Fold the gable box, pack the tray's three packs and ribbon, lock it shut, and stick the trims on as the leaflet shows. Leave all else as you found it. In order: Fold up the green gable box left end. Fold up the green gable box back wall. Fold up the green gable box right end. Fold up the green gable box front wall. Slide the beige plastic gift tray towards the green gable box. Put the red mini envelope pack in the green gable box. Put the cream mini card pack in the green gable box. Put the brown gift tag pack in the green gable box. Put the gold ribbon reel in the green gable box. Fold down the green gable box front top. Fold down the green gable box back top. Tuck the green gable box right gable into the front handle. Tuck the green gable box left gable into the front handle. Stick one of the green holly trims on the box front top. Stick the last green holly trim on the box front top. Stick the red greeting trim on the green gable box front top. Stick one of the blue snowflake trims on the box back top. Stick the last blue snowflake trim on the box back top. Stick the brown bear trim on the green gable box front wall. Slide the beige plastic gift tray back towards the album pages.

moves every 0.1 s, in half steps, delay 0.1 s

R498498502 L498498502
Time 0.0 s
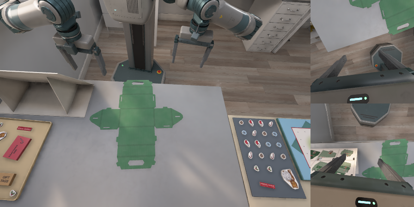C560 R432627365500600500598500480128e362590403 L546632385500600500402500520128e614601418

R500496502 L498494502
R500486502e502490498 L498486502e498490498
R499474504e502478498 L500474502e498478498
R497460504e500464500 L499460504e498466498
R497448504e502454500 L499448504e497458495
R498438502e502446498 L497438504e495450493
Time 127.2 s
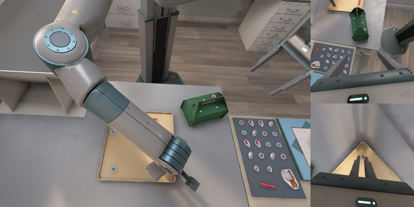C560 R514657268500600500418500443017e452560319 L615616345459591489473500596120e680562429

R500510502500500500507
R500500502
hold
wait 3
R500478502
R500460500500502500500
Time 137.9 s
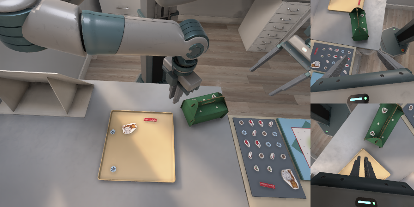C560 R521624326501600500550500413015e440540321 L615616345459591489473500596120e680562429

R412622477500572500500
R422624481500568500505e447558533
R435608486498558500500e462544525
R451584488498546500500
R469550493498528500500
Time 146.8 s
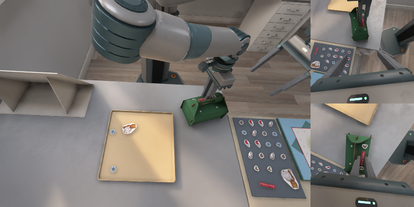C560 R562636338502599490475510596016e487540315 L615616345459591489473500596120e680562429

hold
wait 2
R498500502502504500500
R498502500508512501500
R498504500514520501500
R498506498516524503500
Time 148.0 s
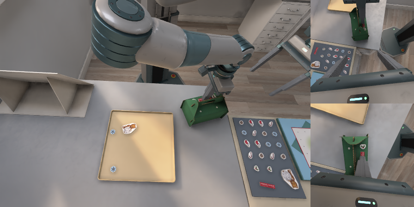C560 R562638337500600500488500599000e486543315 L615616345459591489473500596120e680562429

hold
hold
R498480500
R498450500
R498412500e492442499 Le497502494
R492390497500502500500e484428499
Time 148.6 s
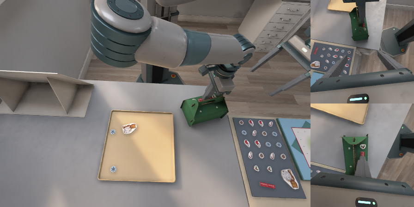C560 R562636337500600500488500599000e485542315 L615616345459591489473499596120e680562429

R458402476500518500500e446438499
R421430447500534500514e406456500
R389464421500550500507e370476503
R372484407502558500508
R365498403502562500500
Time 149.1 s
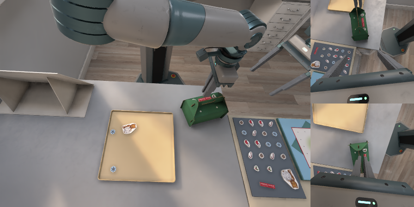C560 R553619330500600499503501600004e472530315 L615616346459591489473500596120e680562429

R365504401500562500504
R367514405500562502500
R369524405498562502504e392514529
R372538407498562502500e406518530
R374552408498562500503e414522531
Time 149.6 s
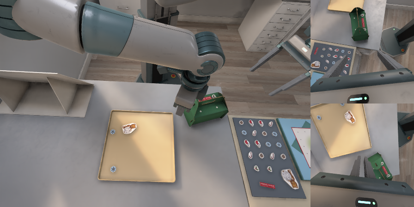C560 R526621310500600501546499589014e444532320 L615616345459591489473500596120e680562429

R376562410500560500500
R378566412500560500504
R378566412498560502500
R380566412498562502503
R380566414498562502500
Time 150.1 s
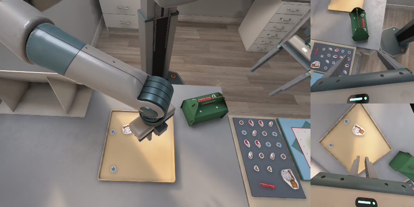C560 R500633291500600501579499561021e427538326 L615616345459591489473500596120e680562429

R380566412498562500503e477534514
R380566414498560500500e487532509
R384564416498558500504e500528502
R402554430498550500500e510530495
R425540444498538502500
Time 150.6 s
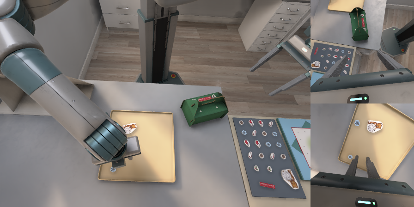C560 R475647273500600501598499521031e422545330 L615616345459591489473500596120e680562429

R455524468496524502500
hold
R494500497
R500496500498500500500
hold
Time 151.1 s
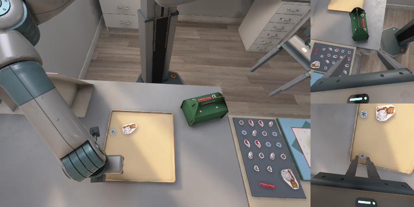C560 R465653265500600500600500503031e423548329 L615616345459591489473500596120e680562429

hold
hold
R502514504
R503528506
R503536506
R500534504
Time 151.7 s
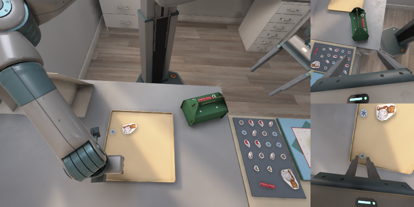C560 R465655265500600500600500503031e423548329 L615616345459591489473500596120e680562429

R500522502
hold
hold
hold
R502496504500500500486
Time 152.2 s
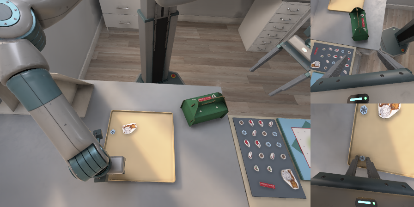C560 R465660265500600500600500503031e424551329 L615616345459591489473500596120e680562429

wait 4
R500498502500500500496
hold
hold
hold
R504472506
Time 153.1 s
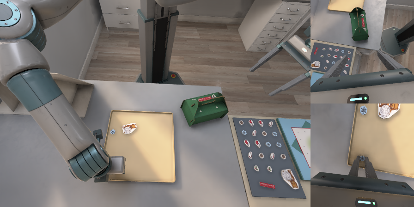C560 R465660266500600500600500503020e425551329 L615616345459591489473500596120e680562429

R515450511500498500500
R543428528500494500500
R574424548500488502500
R602424566502484502500
R619424574502480504500e532462479
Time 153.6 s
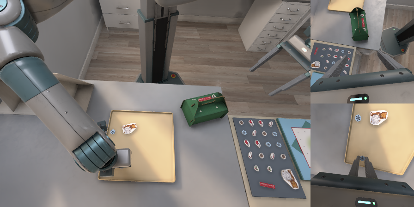C560 R473649270500600500600500507020e422547329 L614616345459591489473500596120e680562429

R627426577504480502500e544462474
R627426579504480502500
R627426581504480502500
R627426581502480502500
R630426583502480502500
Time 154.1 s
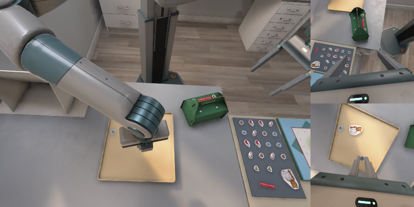C560 R499634286498600501598502521020e429539325 L615616345459591489473500596120e680562429

R629428581504480502500e589464466
R632438583504480504500
R634448585504480504500
R638466589502480502500
R640480588502480502500
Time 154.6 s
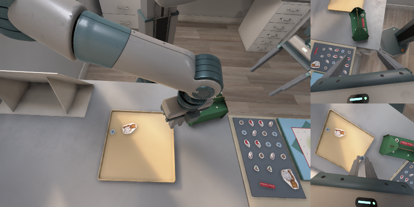C560 R529621304495600502593504537020e451531318 L615616345459591489473500596120e680562429

R640496588504480500500e639498480
R634508585504480502500e641504486
R615510572504484500500
R589508559502488500500
R553506536
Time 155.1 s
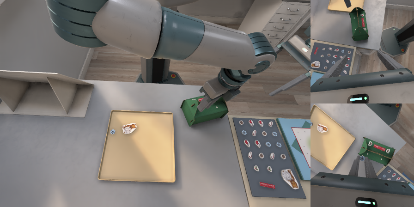C560 R555622320493600504588504548020e477531315 L615616345459591489473500596120e680562429

R524502520500496498500
hold
R500498502
hold
hold
